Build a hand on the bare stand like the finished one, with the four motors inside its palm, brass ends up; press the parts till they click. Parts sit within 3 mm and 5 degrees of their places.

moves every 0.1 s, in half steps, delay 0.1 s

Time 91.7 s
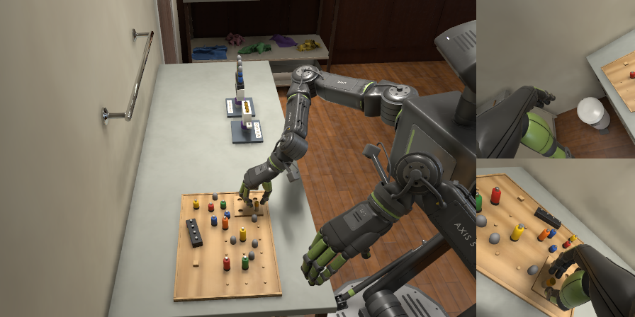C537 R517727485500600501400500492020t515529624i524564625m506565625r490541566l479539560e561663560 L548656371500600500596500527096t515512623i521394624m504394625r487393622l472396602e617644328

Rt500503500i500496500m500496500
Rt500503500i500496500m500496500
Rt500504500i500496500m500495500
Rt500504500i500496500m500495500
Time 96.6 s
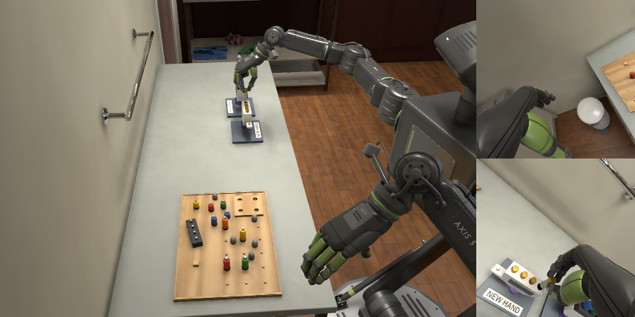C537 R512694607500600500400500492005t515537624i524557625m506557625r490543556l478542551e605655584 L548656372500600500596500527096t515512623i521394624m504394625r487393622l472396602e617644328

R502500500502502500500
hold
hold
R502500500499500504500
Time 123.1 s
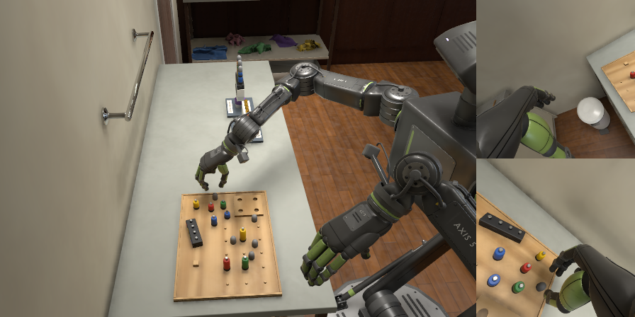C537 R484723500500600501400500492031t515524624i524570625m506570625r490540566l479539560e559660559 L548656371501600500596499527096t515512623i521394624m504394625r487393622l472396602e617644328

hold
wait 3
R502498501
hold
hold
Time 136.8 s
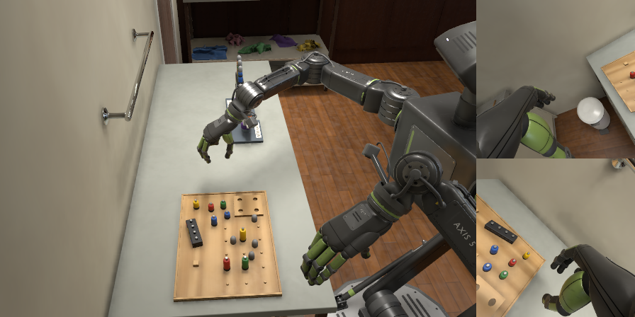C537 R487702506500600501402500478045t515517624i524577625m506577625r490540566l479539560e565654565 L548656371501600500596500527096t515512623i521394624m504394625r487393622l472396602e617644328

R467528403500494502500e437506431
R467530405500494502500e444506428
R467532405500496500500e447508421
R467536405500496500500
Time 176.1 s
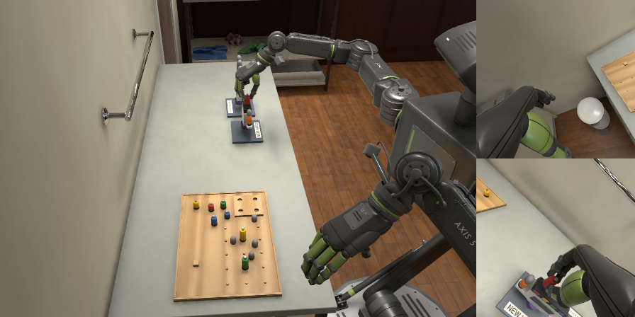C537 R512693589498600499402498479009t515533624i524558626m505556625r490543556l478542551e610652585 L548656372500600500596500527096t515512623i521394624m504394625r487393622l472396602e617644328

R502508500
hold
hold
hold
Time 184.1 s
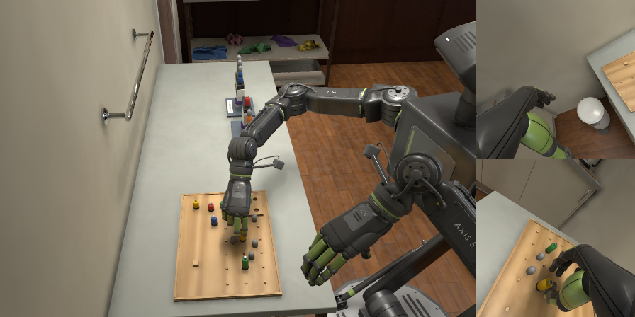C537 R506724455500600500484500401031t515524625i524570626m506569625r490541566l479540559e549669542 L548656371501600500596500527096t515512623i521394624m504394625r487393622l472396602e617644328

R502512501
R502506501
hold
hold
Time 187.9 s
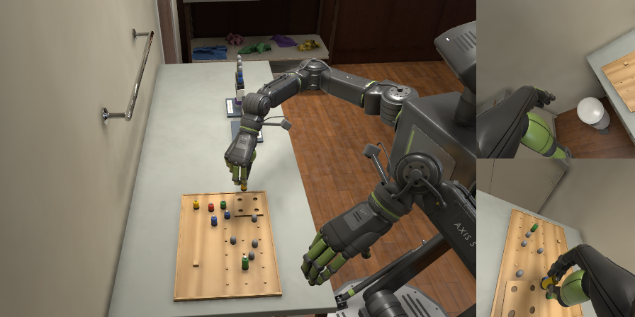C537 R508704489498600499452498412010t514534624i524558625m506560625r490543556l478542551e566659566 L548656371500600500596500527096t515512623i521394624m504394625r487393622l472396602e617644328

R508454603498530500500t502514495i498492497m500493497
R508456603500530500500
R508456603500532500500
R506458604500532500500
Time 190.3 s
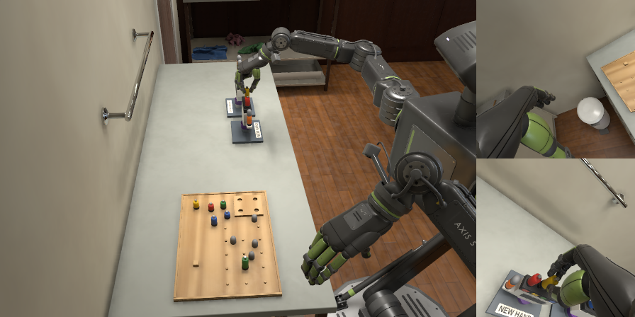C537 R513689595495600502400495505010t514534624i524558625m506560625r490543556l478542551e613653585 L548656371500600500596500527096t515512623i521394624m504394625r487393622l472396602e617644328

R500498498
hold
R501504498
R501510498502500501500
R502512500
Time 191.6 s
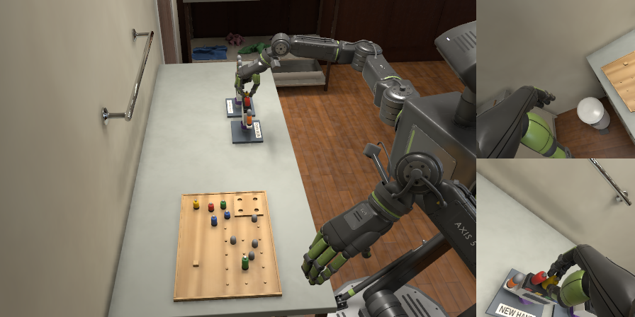C537 R512693595494600503400494505010t514534624i524558625m506560625r490543556l478542551e614653585 L548656371500600500596500527096t515512623i521394624m504394625r487393622l472396602e617644328

Rt503519493i498490496m499491496
Rt504523492i498488496m499490496
R502508500t504525490i497487495m500489495
R502514501
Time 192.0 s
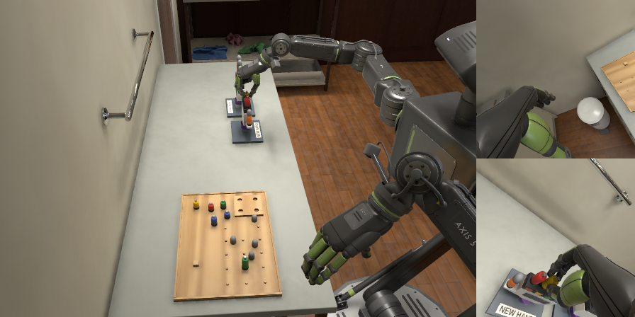C537 R512694595494600503400494505009t515535624i525558625m506559625r490543556l478542551e614653585 L548656371500600500596500527096t515512623i521394624m504394625r487393622l472396602e617644328

R503520503
R503526503
R503532505
R503536505
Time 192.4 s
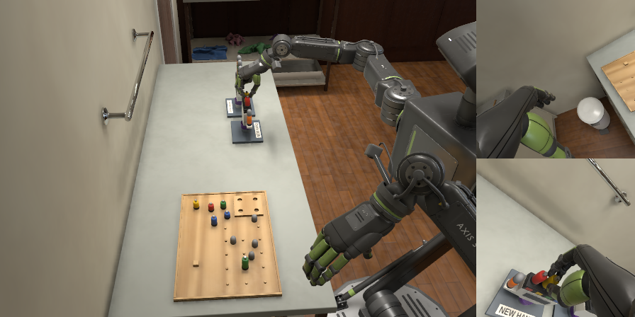C537 R513694595493600503400493505009t515535624i524558625m506559624r490543556l478542551e614653585 L549656371500600500596500527096t515512623i521394624m504394625r487393622l472396602e617644328

hold
hold
R501526506
R501516504
R499510502
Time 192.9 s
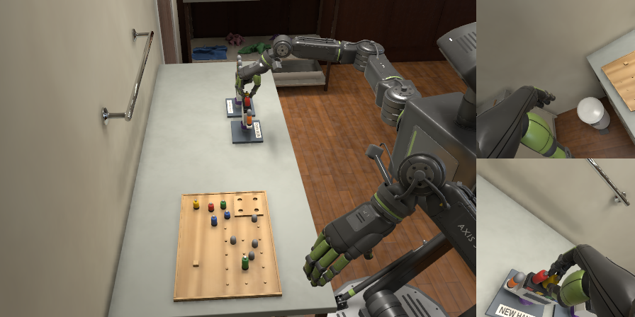C537 R513694595492600503400492505008t515536623i524559625m506560624r490543556l478542551e614653585 L549656371500600500596500527096t515512623i521394624m504394625r487393622l472396602e617644328

R499504502
R500504502
hold
hold
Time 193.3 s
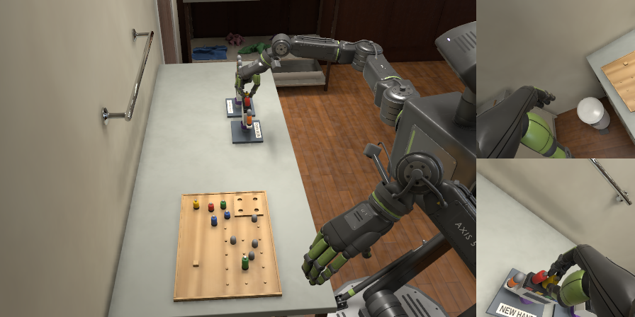C537 R513694595494600502400494505009t515535624i524559625m506560624r490543556l478542551e614653585 L548656371500600500596500527096t515512623i521394624m504394625r487393622l472396602e617644328

R500498500
R500494500
R500494500
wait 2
R500494500t501513496i499493498m500494498
Rt500499500i500499500m500499500
Rt500498500i500502500m500502500
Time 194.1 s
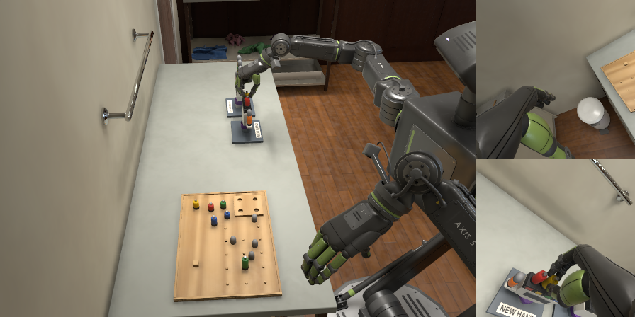C537 R513694595495600503400495505010t515534624i524559625m506560625r490543556l478542551e614653585 L548656372500600500596500527096t515512623i521394624m504394625r487393622l472396602e617644328

Rt500496500i499504500m500504500
Rt500492500i500510500m500509500r500499502l500499501
Rt500492500i500510500r500498506l501497503
Rt500494500i500506500m500505500r500498506l501498505
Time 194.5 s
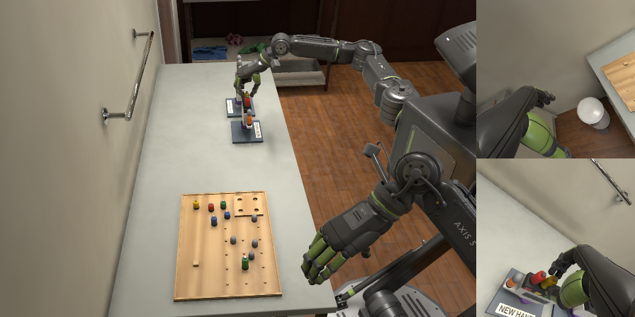C537 R512693596495600503400494505022t515528624i524565626m506566625r490542557l478541551e614653585 L548656372500600500596500527096t515512623i521394624m504394625r487393622l472396602e617644328

Rt500498500r500498504
Rr500500505l500500502
Ri500499500r500500504l500501503
Rl500500504
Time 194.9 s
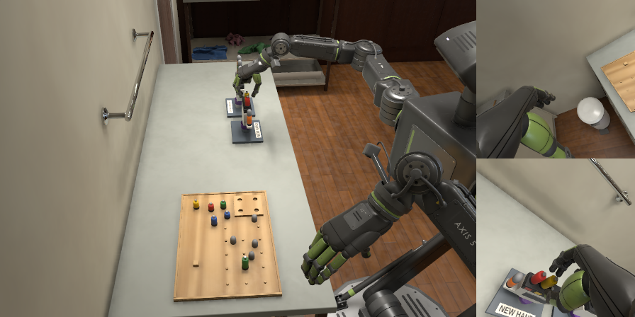C537 R512693595495600503400494505030t515524624i524569625m506569625r490540563l479539556e614653585 L548656372500600500596500527096t515512623i521394624m504394625r487393622l472396602e617644328

hold
Rr500500501
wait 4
R501496496
hold
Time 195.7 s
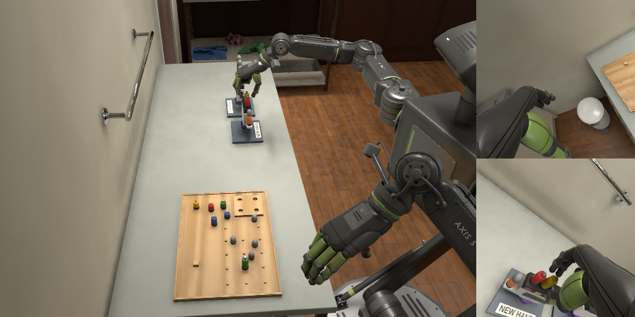C537 R512693595495600503400495505029t515524624i524569625m506569625r490540566l478539560e614653585 L548656371500600500596500527096t515512623i521394624m504394625r487393622l472396602e617644328

hold
hold
R501484496
R501470487
R498466459
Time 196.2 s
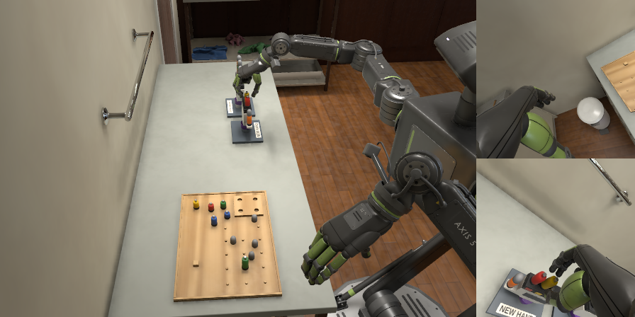C537 R512692595495600503400495505029t515524624i524569625m506569625r490540566l478539560e614653585 L548656372500600500596500527096t515512623i521394624m504394625r487393622l472396602e617644328

R498472428t500499500i500501500m500501500
R499484405
R497492391500500498500
R496500386e477504500
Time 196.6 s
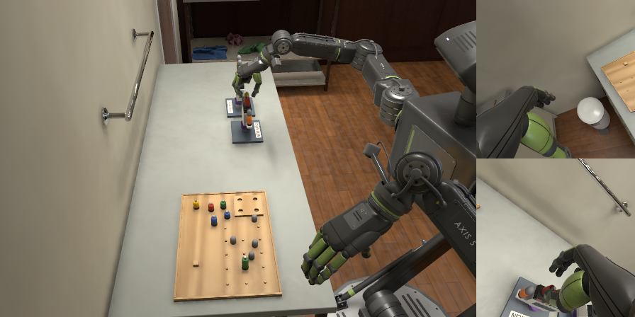C537 R512687582495600503400494505030t515524624i524569625m506569625r490540566l478539560e613652585 L548656371500600500596500527096t515512623i521394624m504394625r487393622l472396602e617644328

R497504385e473508499
R498506387
R498508387498500499500
R498508387
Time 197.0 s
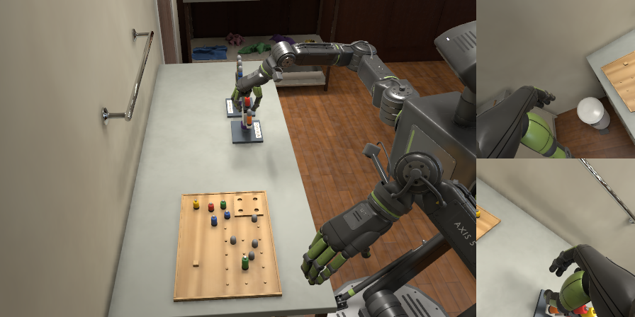C537 R511688558495600503400495505031t515523624i524570625m506570625r490540566l478539560e608653584 L548656372500600500596500527096t515512623i521394624m504394625r487393622l472396602e617644328

R498508387
R497512385
R496514387500500498500
R496514387
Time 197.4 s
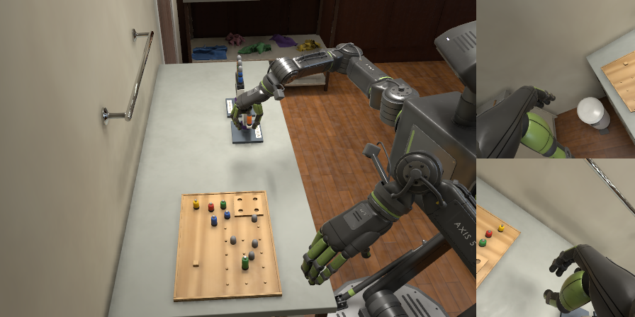C537 R511691533496600502400496505031t515523624i524570625m506570625r490540566l478539560e595654582 L548656371500600500596500527096t515512623i521394624m504394625r487393622l472396602e617644328

R498514387
R498514389498500499500
R498514389e411508444
R498516389e414508437
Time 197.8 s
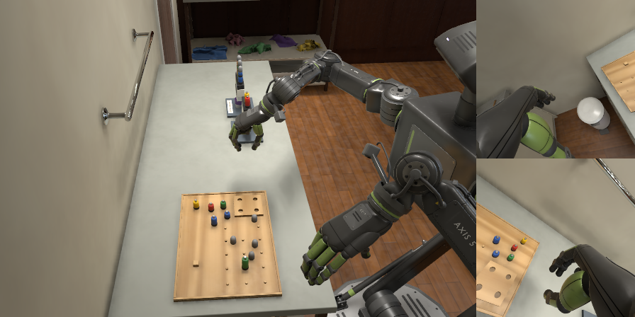C537 R510694509497600501400497505031t515523624i524570625m506570625r490540566l478539560e576657573 L548656371501600500596500527096t515512623i521394624m504394625r487393622l472396602e617644328

R497516389e415512427
R498520389500500498500e420514419
R499520391e426510412
R499522391
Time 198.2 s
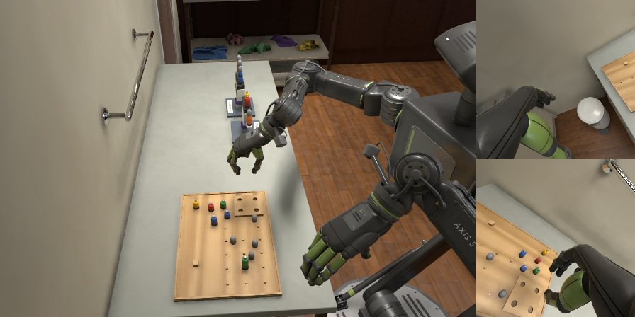C537 R509698485498600501400498505031t515523624i524570625m506570625r490540566l478539560e558659557 L548656371501600500596500527096t515512623i521394624m504394625r487393622l472396602e617644328

R499522391
R499524391
R497526391498500499500
R497528393
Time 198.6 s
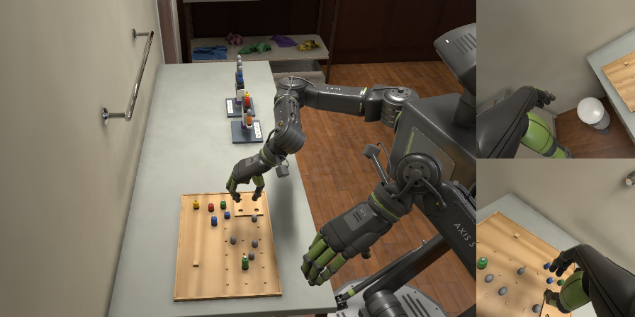C537 R509704462498600501400498505031t515523624i524570625m506570625r490540566l478539560e545662536 L548656371500600500596500527096t515512623i521394624m504394625r487393622l472396602e617645328

R498530395e477514403
R499536401e485516403
R498540412498498500500e493518415
R500544442
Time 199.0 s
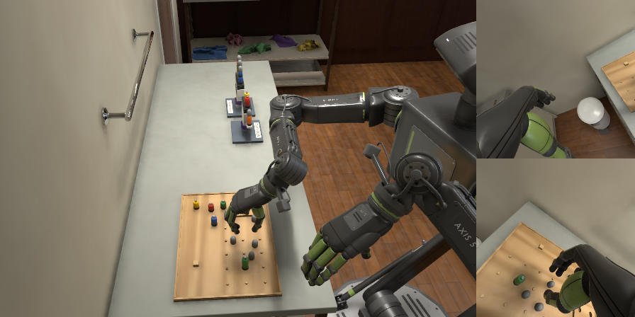C537 R508711439499600501400499506031t515523624i524570625m506570625r490540566l478539560e540666514 L548656371500600500596500527096t515512623i521394624m504394625r487393622l472396602e617644328

R499538471498500500500
R500522494
R502506501
hold
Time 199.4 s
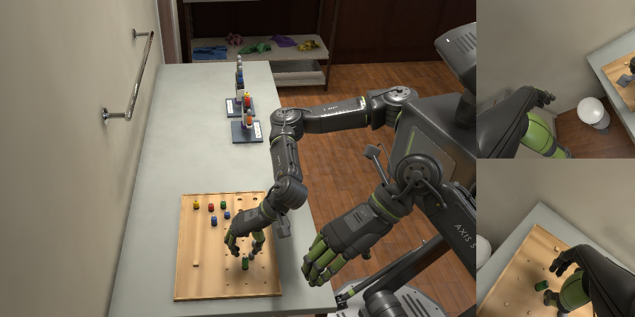C537 R508719430500600500400500505031t515523624i524570625m506570625r490540566l478539560e540670506 L548656371500600500596500527096t515512623i521394624m504394625r487393622l472396602e617644328

hold
hold
R500498502
R499498504
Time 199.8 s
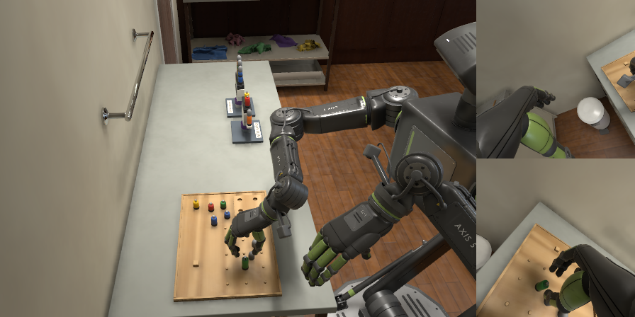C537 R508719430500600500400500505031t515523624i524570625m506570625r490540566l478539560e540670506 L548656371500600500596500527096t515512623i521394624m504394625r487393622l472396602e617644328

R500498506
hold
hold
hold
R500510502502500500500
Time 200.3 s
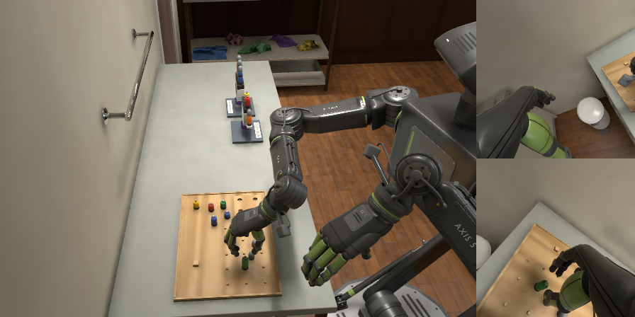C537 R508719431500600500400500505031t515523624i524570625m506570625r490540566l478539560e540670507 L548656371500600500596500527096t515512623i521394624m504394625r487393622l472396602e617644328

R499522504
R499530504502500500500
R501530504
R502526501
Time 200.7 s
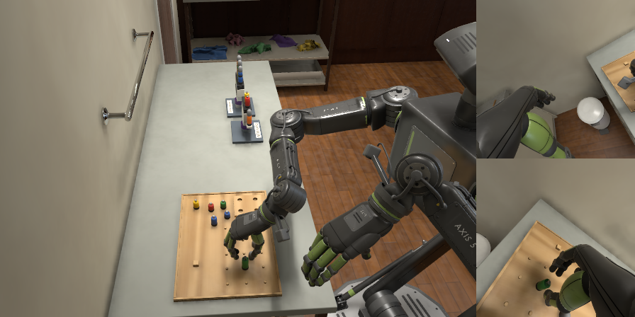C537 R508723431500600501400500505031t515523624i524570625m506570625r490540566l478539560e540672506 L548656371500600500596500527096t515512623i521394624m504394625r487393622l472396602e617644328

R500520502
R500512502
R501506504
hold
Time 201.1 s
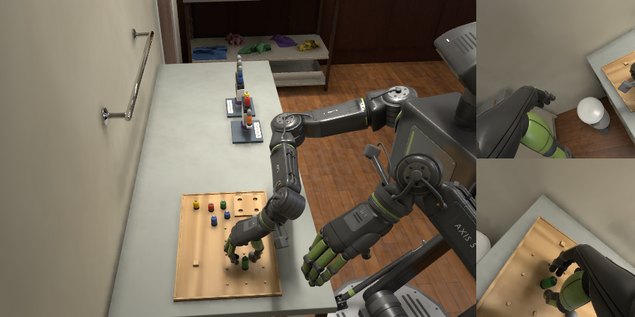C537 R508728431500600501400500505031t515523624i524570625m506570625r490540566l478539560e541675506 L548656371500600500596500527096t515512623i521394624m504394625r487393622l472396602e617644328

hold
Rt500505500i500495500m500495500
hold
Ri500494500
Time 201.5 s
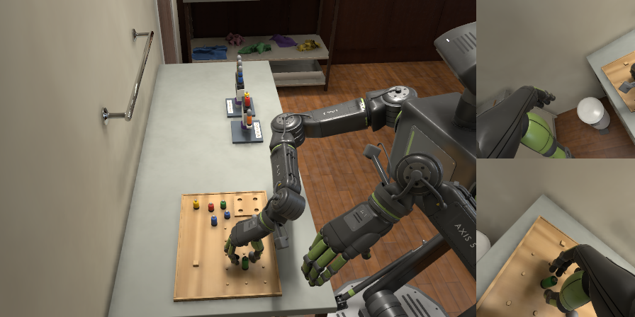C537 R508729431500600501400500505027t515525624i524567626m506568625r490540566l478539560e541675506 L548656371500600500596500527096t515512623i521394624m504394625r487393622l472396602e617644328

Rt500504500i500494500m500495500
Rt500504500i500494500m500495500
Ri500494500m500495500
Rt500504500i500494500m500495500
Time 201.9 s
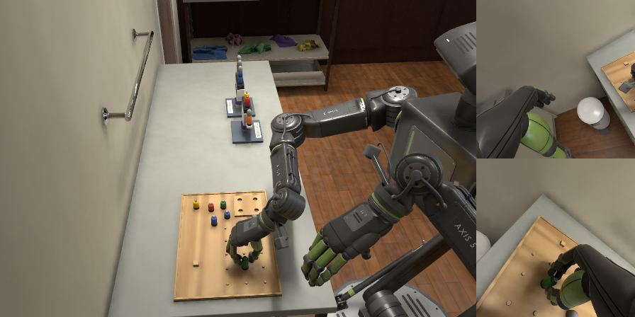C537 R508729431500600501400500505016t515530624i524560626m506561625r490540566l478539560e541675506 L548656371500600500596500527096t515512623i521394624m504394625r487393622l472396602e617644328

Rt500499500i499499499m500495500
Ri499500499m500495500
Rm500495500
Rt501506498i500496499m500499499
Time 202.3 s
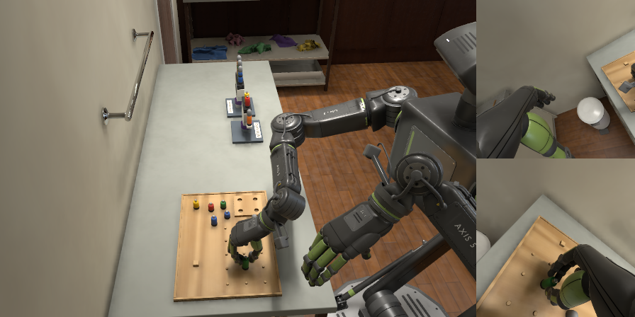C537 R508728431500600501400500505014t515529625i524559625m506556625r490540566l478539560e541675506 L548656371500600500596500527096t515512623i521394624m504394625r487393622l472396602e617644328

Rt501515496i499493498m500497497r500500497l501500498
Ri499493498
Rt501515496i498492498m499495498r500500497l501500497
Ri498491497m499494497r500500497l501500497
